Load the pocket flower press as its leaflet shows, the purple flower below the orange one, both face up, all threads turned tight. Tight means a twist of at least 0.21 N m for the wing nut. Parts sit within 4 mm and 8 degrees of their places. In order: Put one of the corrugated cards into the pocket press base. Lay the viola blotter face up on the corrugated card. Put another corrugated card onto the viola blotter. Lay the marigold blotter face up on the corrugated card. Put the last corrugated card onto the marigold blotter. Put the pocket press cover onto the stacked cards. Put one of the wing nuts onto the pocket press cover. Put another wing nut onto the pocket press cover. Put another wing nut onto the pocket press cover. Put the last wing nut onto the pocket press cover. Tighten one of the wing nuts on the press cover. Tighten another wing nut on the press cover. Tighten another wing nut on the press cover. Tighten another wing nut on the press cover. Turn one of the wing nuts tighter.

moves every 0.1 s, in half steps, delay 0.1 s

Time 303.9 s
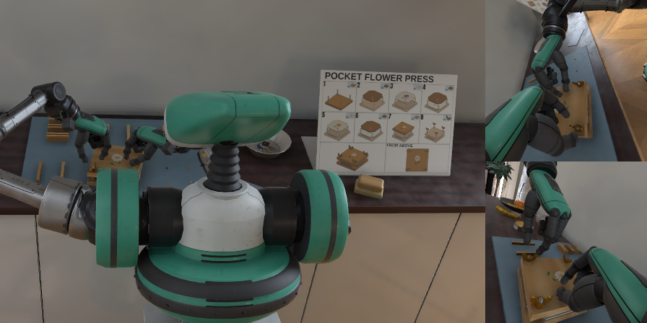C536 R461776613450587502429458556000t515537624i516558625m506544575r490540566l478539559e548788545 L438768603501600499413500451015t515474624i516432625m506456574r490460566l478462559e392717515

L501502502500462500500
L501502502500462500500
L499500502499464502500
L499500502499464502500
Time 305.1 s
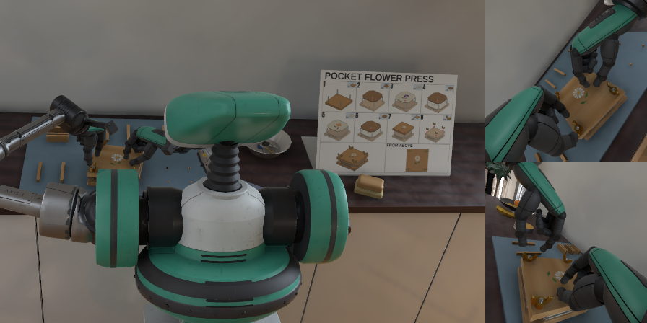C536 R461776613451587502429458556000t515537624i516558625m506544575r490540566l478539559e548788545 L438768603501600500478500403015t515474624i516432625m506456574r490460566l478462559e390720506

L499500502499462502500e503488513
L499500502500464500500
L499500502500464500500
L499504502500462500500
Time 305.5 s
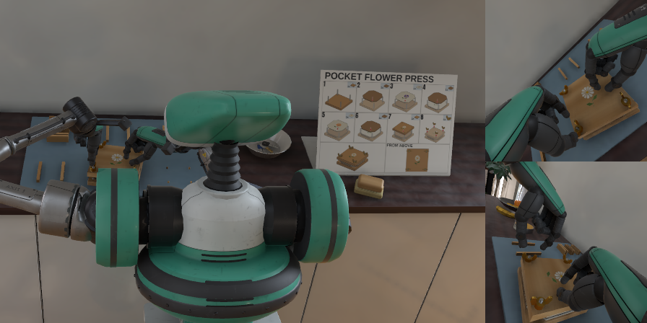C536 R461776613450587502429458556000t515537624i516558625m506544575r490540566l478539559e548788544 L438768603500600500505500400015t515474624i516432625m506456574r490460566l478462559e390718508

L499502504500462500500
Rt494478502e504506495 L499502502500464500500e507480527
L499502502499464502500
L499500502499466502500
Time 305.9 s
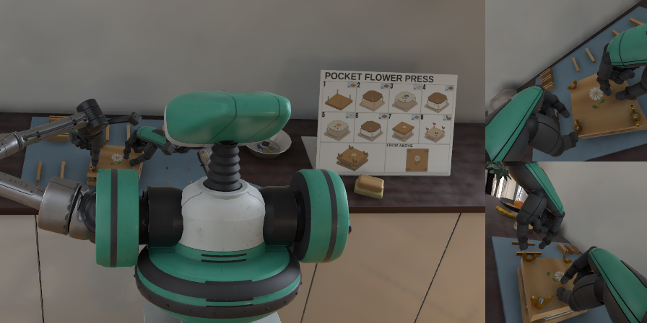C536 R461776613451587502429458556000t515537624i516558625m506544575r490540566l478539559e548788544 L438768603500600500536500407015t515474624i516432625m506456574r490460566l478462559e392714514

Rt494478503 L499502502498472499500
L499502502500480500500
L499500502500490500500
hold
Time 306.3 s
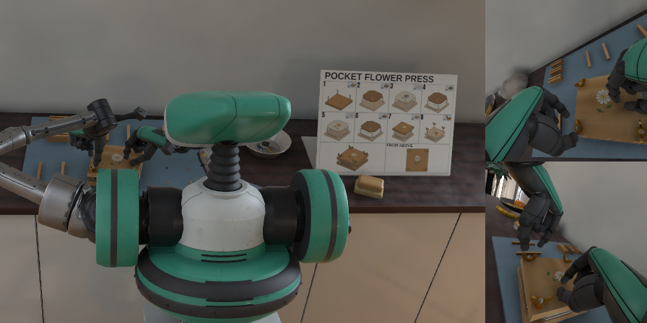C536 R461776613450587502429458556000t515537624i516558625m506544575r490540566l478539559e548788544 L438768602500600500550500413015t515474624i516432625m506456574r490460566l478462559e393713517

hold
hold
L499512502t500498500i500502500
L499524502t500494499i500506499m500500499l501499500
L502528501500498500500t500499500i499502500m500500501
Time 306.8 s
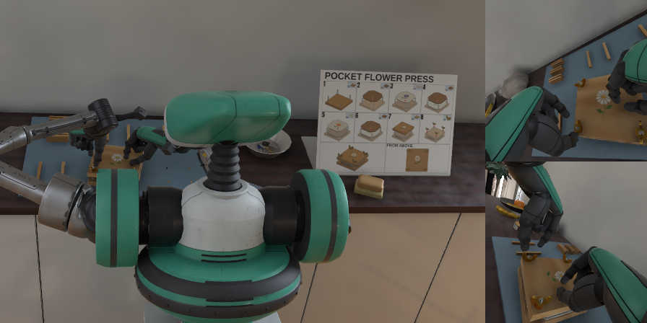C536 R461776613450587502429458556000t515537624i516558625m506544575r490540566l478539559e548788544 L438769603501600500550500413014t515474624i516432626m506456574r490460566l478462559e393713518

L502524501t500497499i500503499m500500501
L499522502t501488497i502512497m500500498r500500498l500500498
L498520501498502499500t500497500i500504500m500500499r500500501l500500501
Rt493479503 L498512501498514499500i499496501m500500501r500500501l500500501
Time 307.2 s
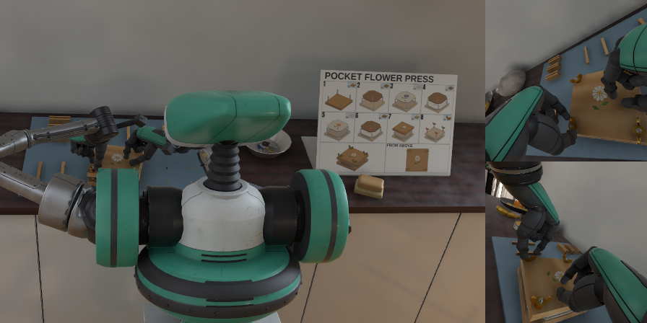C536 R461776613450587502429458556000t515537624i516558625m506544575r490540566l478539559e548788544 L438774602500600500551500414004t515467623i516439624m506456574r490460565l479461559e393714518

L499506502500528500500i499498500m500500501
L499502502500534500500t501490497i502511496m500500499r500500498l500500498
L499502502500536500500t502479493i504522492m500500497r500500497
L499502502500536500500t502479492i504522492m500500497r500500497l501500497
